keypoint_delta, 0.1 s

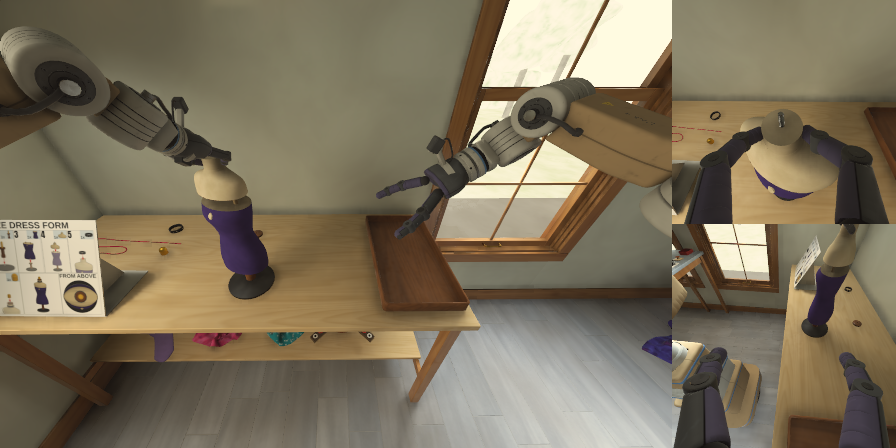R 112 244 389, -82 56 -7, -7 2 100, 126, tips 0 -75 146, 0 74 147. L -304 196 536, -6 57 82, 100 0 7, 39, tips 0 26 145, 0 -29 146. Base. Camera 644, 0 58 81, 100 0 0

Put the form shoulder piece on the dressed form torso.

R500500500t500500500i500501500 L501500500485501499514501501t500469487i500548474 B500500500
